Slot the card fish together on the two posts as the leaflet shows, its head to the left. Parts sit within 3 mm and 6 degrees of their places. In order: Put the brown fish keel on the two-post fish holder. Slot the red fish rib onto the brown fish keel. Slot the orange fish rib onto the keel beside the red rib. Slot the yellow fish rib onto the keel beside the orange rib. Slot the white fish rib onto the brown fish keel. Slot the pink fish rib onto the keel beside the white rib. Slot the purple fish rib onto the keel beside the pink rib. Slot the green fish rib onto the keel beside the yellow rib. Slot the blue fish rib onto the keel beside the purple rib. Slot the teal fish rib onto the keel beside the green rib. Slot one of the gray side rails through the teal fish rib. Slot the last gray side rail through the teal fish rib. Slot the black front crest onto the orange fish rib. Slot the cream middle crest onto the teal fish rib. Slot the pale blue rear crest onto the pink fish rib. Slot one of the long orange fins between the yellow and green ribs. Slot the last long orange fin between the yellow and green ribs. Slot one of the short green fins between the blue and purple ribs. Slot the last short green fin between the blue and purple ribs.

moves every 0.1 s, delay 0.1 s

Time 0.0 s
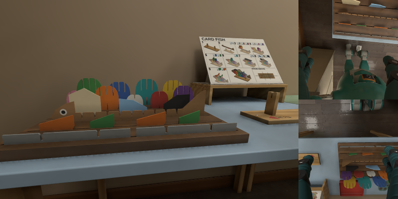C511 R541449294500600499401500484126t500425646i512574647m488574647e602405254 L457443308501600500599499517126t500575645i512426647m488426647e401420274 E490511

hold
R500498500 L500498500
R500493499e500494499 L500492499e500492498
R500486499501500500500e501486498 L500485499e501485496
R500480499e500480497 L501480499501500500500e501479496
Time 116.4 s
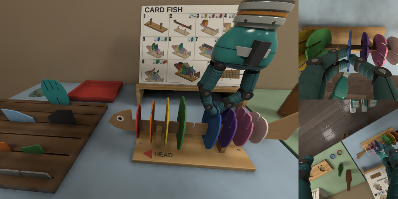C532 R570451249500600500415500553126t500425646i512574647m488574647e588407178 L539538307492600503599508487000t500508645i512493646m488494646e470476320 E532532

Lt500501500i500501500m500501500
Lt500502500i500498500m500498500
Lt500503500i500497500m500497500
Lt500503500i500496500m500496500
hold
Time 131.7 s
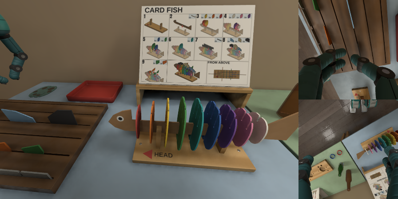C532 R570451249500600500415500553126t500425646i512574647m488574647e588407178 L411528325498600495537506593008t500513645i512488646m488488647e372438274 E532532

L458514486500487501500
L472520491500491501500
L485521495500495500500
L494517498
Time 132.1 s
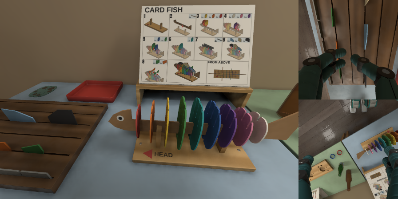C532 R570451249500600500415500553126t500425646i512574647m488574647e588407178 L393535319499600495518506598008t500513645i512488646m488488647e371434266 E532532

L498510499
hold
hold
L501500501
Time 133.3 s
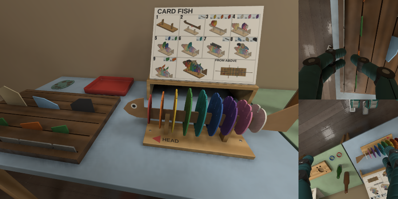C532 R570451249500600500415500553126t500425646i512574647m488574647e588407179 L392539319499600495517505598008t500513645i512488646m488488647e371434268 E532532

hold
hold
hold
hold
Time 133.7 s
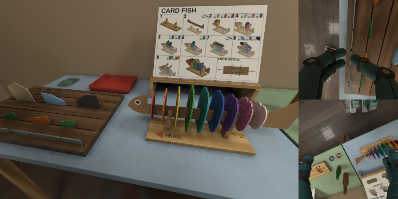C532 R570451249500600499415500553126t500425646i512574647m488574647e588407177 L392539319499600494517506598008t500513645i512488646m488488647e371434266 E532532

hold
hold
hold
hold
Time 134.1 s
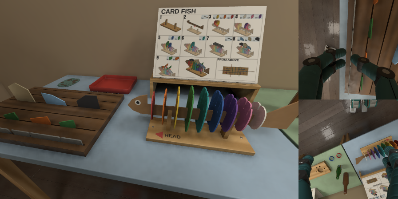C532 R570451249500600500415500553126t500425646i512574647m488574647e588407178 L392539319499600495517505598008t500513645i512488646m488488647e371434267 E532532

hold
L501511500t500501500i500499500
L503523502
L503531503
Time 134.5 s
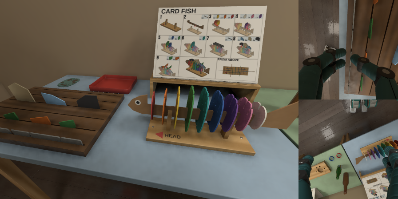C532 R570451249500600500415500553126t500425646i512574647m488574647e588407178 L392542319499600495517505598009t500513645i512488646m488487647e371436271 E532532

L503534502
L502528501500500500500
L501520500
L501513500
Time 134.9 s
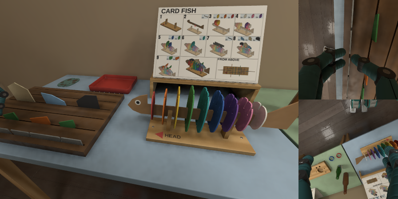C532 R570451249500600500415500553126t500425646i512574647m488574647e588407178 L393554320499600494517506598009t500514645i512487646m488488647e372440278 E532532

L501509500
L500505500
hold
hold
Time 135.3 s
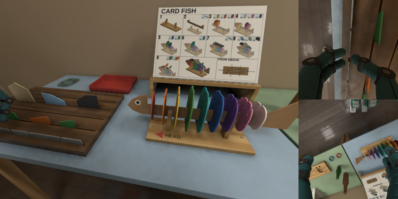C532 R570451249500600500415500553126t500425646i512574647m488574647e588407178 L393559320499600494517506598009t500514645i512487646m488488647e373442281 E532532

hold
L500510501
L501519501501500500500
L501518501
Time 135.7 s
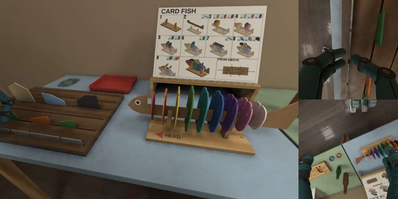C532 R570451249500600500415500553126t500425646i512574647m488574647e588407178 L394563320499600495518505598009t500514645i512487646m488488647e373445283 E532532

L500512501
L500506500
hold
hold
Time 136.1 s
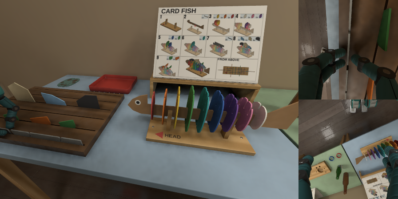C532 R570451249500600500415500553126t500425646i512574647m488574647e588407178 L394566320499600495517505598009t500514645i512487646m488488647e374446285 E532532

Lt500495500i500505500m500506499
hold
Li500505500m500506500
Lt500495500i500505500m500505500
Lt500498499i500502499m500501499
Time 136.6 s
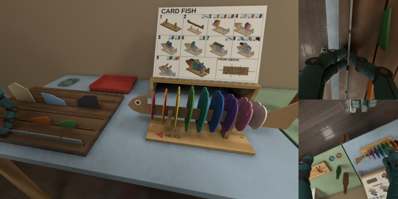C532 R570451249500600500415500553126t500425646i512574647m488574647e588407178 L394566320499600495517505598001t500510646i512492647m488492647e374446285 E532532

Lt500492496i500505497m500505497
L500495500t500487493i500509495m500510495
L500484500t500486493i500510495m500511495
L500469500i500511495m500511495
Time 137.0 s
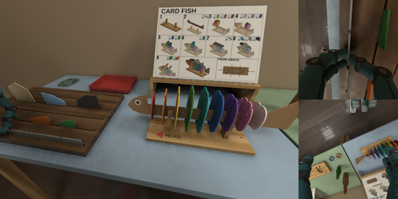C532 R570451249500600500415500553126t500425646i512574647m488574647e588407178 L394563320499600495517505598000t500508645i512493646m488493646e374444283 E532532

L500457500
L501450500e494481469
L503448501i500510496e494484469
L512451505e497490479
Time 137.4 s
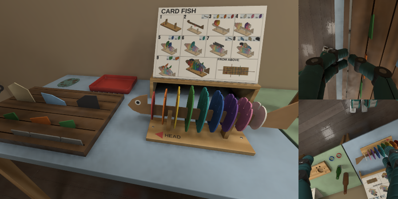C532 R570451249500600500415500553126t500425646i512574647m488574647e587407178 L394542320499600496517504598000t500508645i512493646m488493646e371436270 E532532

L526459509
L538469513499500501500
L546478516
L549485517
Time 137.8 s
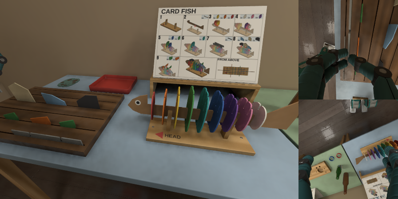C532 R570451249500600500415500553126t500425646i512574647m488574647e587407178 L407528324498600495517505598000t500508645i512493646m488493646e371435270 E532532

L551488516
L552489514
L552490511
L553492508
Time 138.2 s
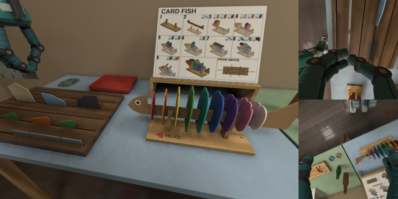C532 R570451249500600500415500553126t500425646i512574647m488574647e588407178 L430523331498600495517505598000t500508645i512493646m488493646e375442285 E532532

L554494505
L554495503500500500500
L554496502e535514537
L555498499
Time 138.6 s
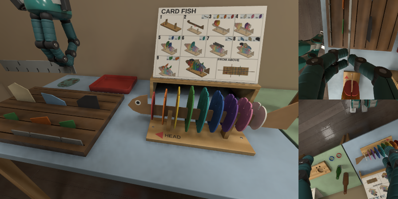C532 R570451249500600500415500553126t500425646i512574647m488574647e588407178 L453520333498600495517505598000t500508645i512493646m488493646e386451302 E532532

L555498497500500500500
L554499496
L554500496
L554500495500500500500
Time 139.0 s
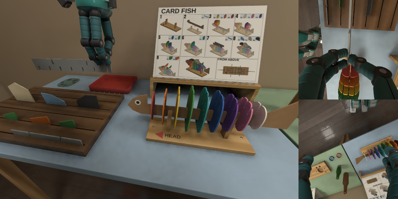C532 R570451249500600500415500553126t500425646i512574647m488574647e588407178 L478519331498600494517506598000t500508645i512493646m488493646e404456316 E532532

L554500495
L555500495
L554500495
L554500495
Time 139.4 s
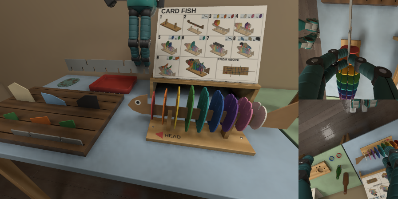C532 R570451249500600500415500553126t500425646i512574647m488574647e588407178 L505519329497600494517506598000t500508645i512493646m488493646e432461325 E532532

L554500495
L554500495
L555500494500500500500
L555500494
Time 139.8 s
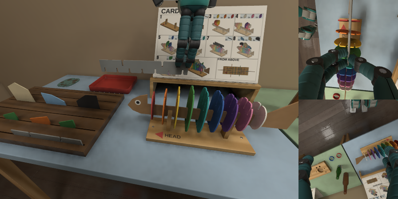C532 R570451249500600500415500553126t500425646i512574647m488574647e588407178 L529519326497600494517507598000t500508645i512493646m488493646e457463324 E532532

L555500495
L554500495
L554500495
L548501496501500500500
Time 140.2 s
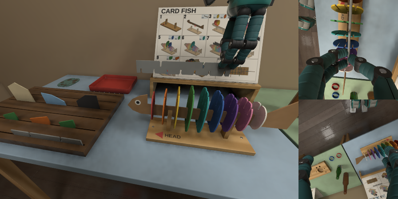C532 R570451249500600500415500553126t500425646i512574647m488574647e588407178 L550519324497600493517507598000t500508645i512493646m488493646e475464318 E532532

L539502497
L526504498
L512507500
L503508501
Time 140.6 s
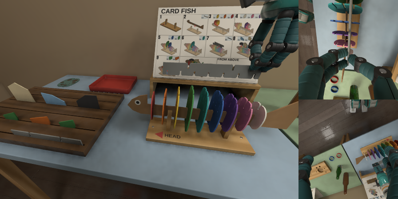C532 R570451249500600500415500553126t500425646i512574647m488574647e587407178 L565521322496600494517507598000t500508645i512493646m488493646e496464304 E532532

hold
hold
hold
L500505500
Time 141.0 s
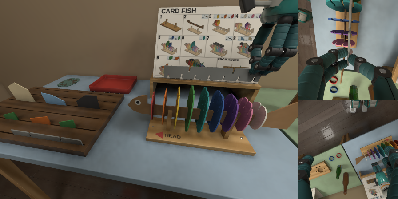C532 R570451249500600500415500553126t500425646i512574647m488574647e588407178 L565522322497600494517506598000t500508645i512493646m488493646e496465304 E532532

L500510501499501501500
L500512502
L500511501499501501500
L500511500
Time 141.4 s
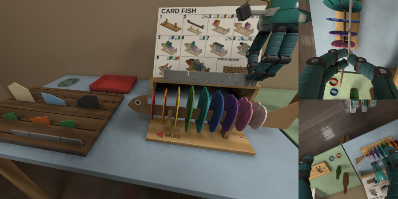C532 R570451249500600500415500553126t500425646i512574647m488574647e588407178 L565527323495600493518508598000t500508645i512493646m488493646e497468303 E532532

L500512500
L500516500
L500519500
L500517500500500499500
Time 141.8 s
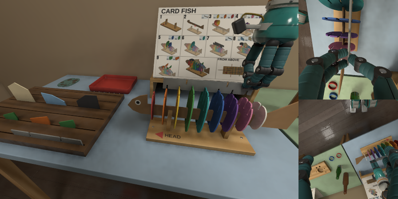C532 R570451249500600500415500553126t500425646i512574647m488574647e588407178 L565534323495600493518508598000t500508645i512493646m488493646e498471302 E532532

L500513500500500498500
L499511500500500498500
L499509500499500498500
L499505500
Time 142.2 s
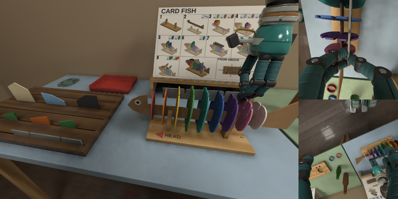C532 R570451249500600500415500553126t500425646i512574647m488574647e588407178 L565539323498600492518508598000t500508645i512493646m488493646e496474304 E532532

L500502500500500499500
hold
hold
Lt500490495i500509496m500510496
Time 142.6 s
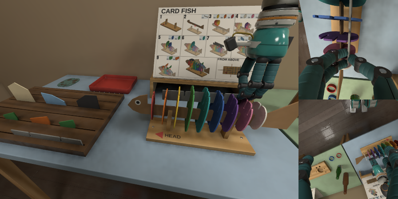C532 R570451249500600500415500553126t500425646i512574647m488574647e588407178 L565539323499600492519508598000t500508645i512493646m488493646e495475305 E532532

Lt500496498i500504498m500504498
Lt500501500i500499500m500499500
Lt500502500i500498500m500498500
Lt500503500i500497500m500497500
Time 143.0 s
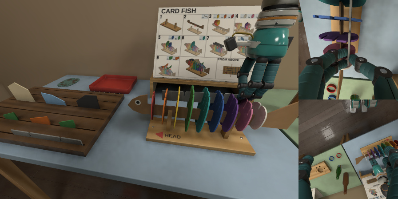C532 R570451249500600500415500553126t500425646i512574647m488574647e588407178 L565539323499600492518508598000t500509645i512492646m488492646e495475305 E532532

Li500497500m500497500
hold
Lt500502500i500498500m500497500
Li500498500
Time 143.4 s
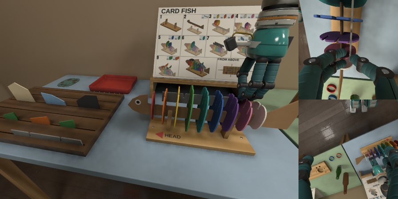C532 R570451249500600500415500553126t500425646i512574647m488574647e588407178 L565539323499600492518508598006t500512645i512489646m488489646e495474305 E532532

L500499500
L500498500
L500497500t500501500
L500495500
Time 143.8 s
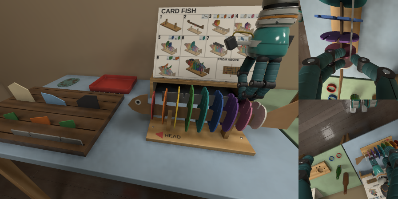C532 R570451249500600500415500553126t500425646i512574647m488574647e588407178 L565538323499600492518508598009t500513645i512487646m488487646e495474305 E532532

L500488500
L499481500
L486482500
L469489500
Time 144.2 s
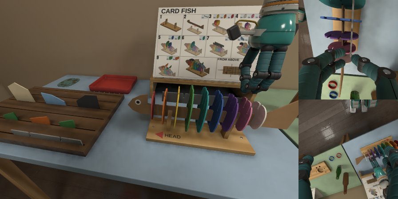C532 R570451249500600500415500553126t500425646i512574647m488574647e587407178 L563532323499600492519508598010t500514645i512487646m488487646e491470308 E532532

L456496501
L450498500
L447498500
L447498500500499501500
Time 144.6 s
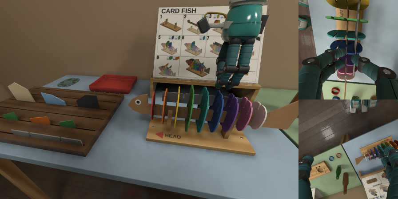C532 R570451249500600500415500553126t500425646i512574647m488574647e588407178 L545530323499600493519507598010t500514645i512487646m488487646e474469318 E532532

L447499500
L447499500
L447499499
L448498499500500500500
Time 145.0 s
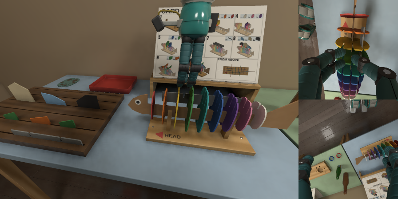C532 R570451249500600500415500553126t500425646i512574647m488574647e588407178 L519529323499600494518507598010t500514645i512487646m488487646e445467326 E532532

L448499499
L447500497e450490494
L448501496
L449502495
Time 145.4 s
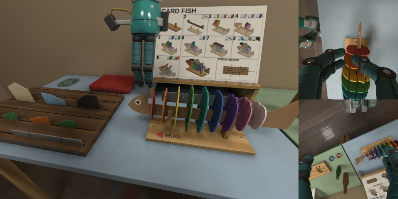C532 R570451249500600500415500553126t500425646i512574647m488574647e588407178 L498529322500600494518506598010t500514645i512487646m488487646e427465324 E532532

L449503492
L449503490
L450505488
L451508484
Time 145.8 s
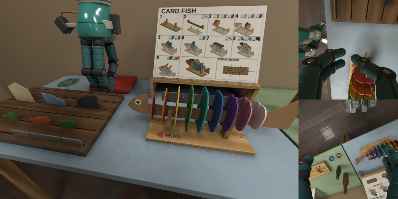C532 R570451249500600500415500553126t500425646i512574647m488574647e588407178 L473531318499600494518506598010t500514645i512487646m488487646e400459314 E532532

L453511482500500500500
L455514481
L463522484
L475533490
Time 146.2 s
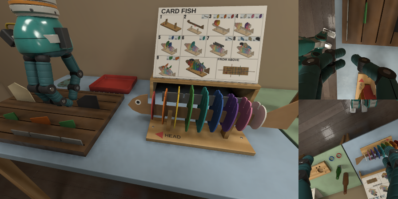C532 R570451249500600500415500553126t500425646i512574647m488574647e588407178 L454538311499600495518505598010t500514645i512487646m488487646e385454302 E532532

L487537495
L496535498
L500531500501499500500
L500527500e506513508
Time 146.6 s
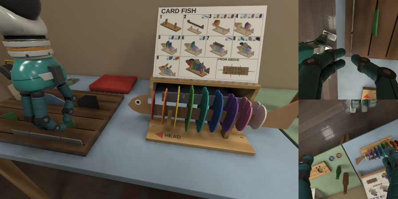C532 R570451249500600500415500553126t500425646i512574647m488574647e588407178 L450552309499600494518506598010t500514645i512487646m488487646e385458302 E532532

L500521500e507509507
L500515500e504509504
L500508500e503506502
hold
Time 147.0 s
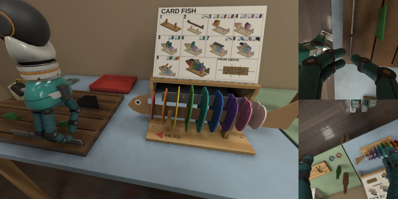C532 R570451249500600500415500553126t500425646i512574647m488574647e588407178 L450561309499600495517505598010t500514645i512487646m488487646e387464305 E532532

L500500501500500500500
hold
hold
L500500500
L500502500
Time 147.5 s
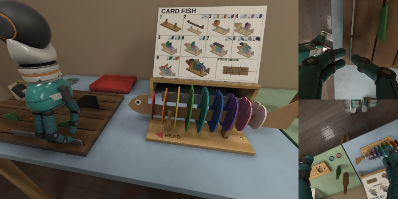C532 R570451249500600500415500553126t500425646i512574647m488574647e588407178 L450561309499600495517505598010t500514645i512487646m488487646e387464306 E532532

L501508502
L501513503
L501513502
L501510500
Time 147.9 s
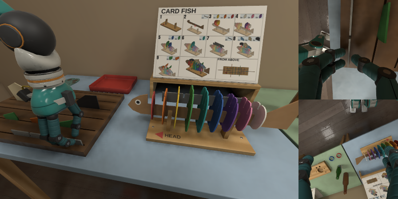C532 R570451249500600500415500553126t500425646i512574647m488574647e588407178 L451565310499600495517505598010t500514645i512487646m488487646e388467307 E532532

L500505500
hold
hold
Lt500496500i500505500m500504500
hold
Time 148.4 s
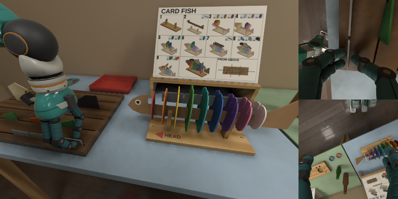C532 R570451249500600500415500553126t500425646i512574647m488574647e588407178 L451567310499600495517505598010t500514645i512487646m488487646e389468307 E532532

hold
Lt500496500i500505500m500504500
Lt500496500i500505500m500504500
Lt500501500i500501500m500504500
Lt500498499i500503498m500502499
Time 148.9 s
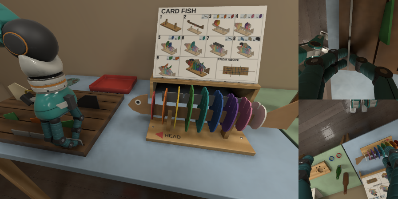C532 R570451249500600500415500553126t500425646i512574647m488574647e588407178 L451567310499600495517505598000t500509646i512492647m488492647e389467307 E532532

Lt500492496i500507496m500505497
L500498500t500486493i500511495m500509495
L500488500t500485493i500511495m500510495
L500475500m500509496
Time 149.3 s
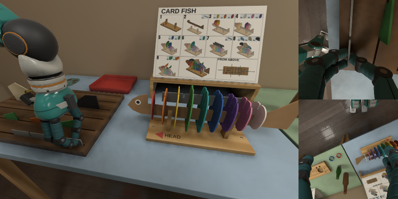C532 R570451249500600500415500553126t500425646i512574647m488574647e588407178 L450566310499600495517505598000t500509645i512493646m488493646e389467307 E532532

L500463501t500487494
L501455500499500501500
L504450501
L509451504
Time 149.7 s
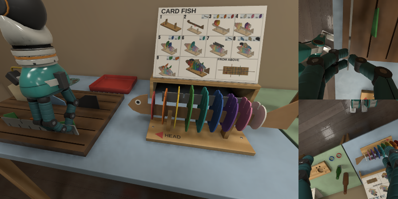C532 R570451249500600500415500553126t500425646i512574647m488574647e588407178 L451548310499600495517506598000t500508645i512493646m488493646e385456302 E532532

L521457509
L534466514
L542475518e532507528
L547481518
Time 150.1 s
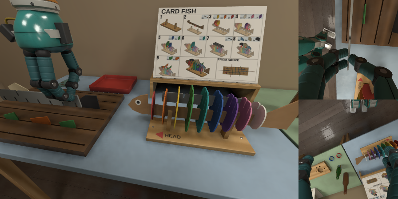C532 R570451249500600500415500553126t500425646i512574647m488574647e588407178 L462530315499600494517506598000t500508645i512493646m488493646e393456309 E532532

L550486515500500501500
L551489511
L552491507
L553493503500500500500
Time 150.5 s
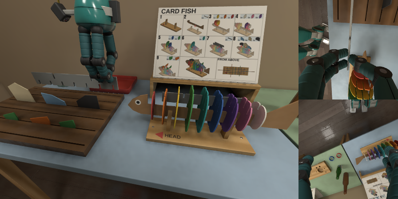C532 R570451249500600500415500553126t500425646i512574647m488574647e588407178 L481525320498600493517507598000t500508645i512493646m488493646e408459318 E532532

L553495501
L553496499500500500500e553503510
L553498496e554501506
L554499495500500500500
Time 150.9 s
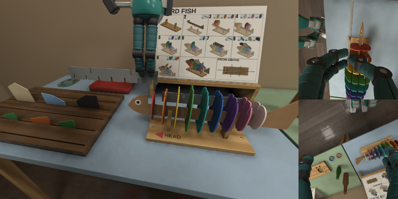C532 R570451249500600500415500553126t500425646i512574647m488574647e588407178 L508522320497600493517508598000t500508645i512493646m488493646e438462325 E532532

L553500494
L553500493500500500500
L553500493500500500500
L553500493
